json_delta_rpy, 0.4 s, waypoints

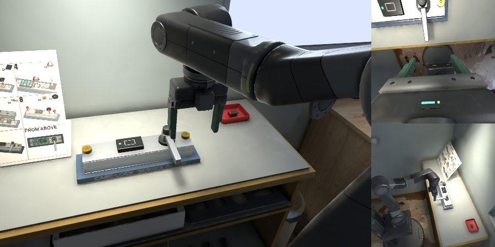R 422 52 211, 0 0 -100, 1 -100 0, 90. Base. Camera -51 255 587, 76 -29 -58, -31 -95 7

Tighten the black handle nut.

{"done": true}
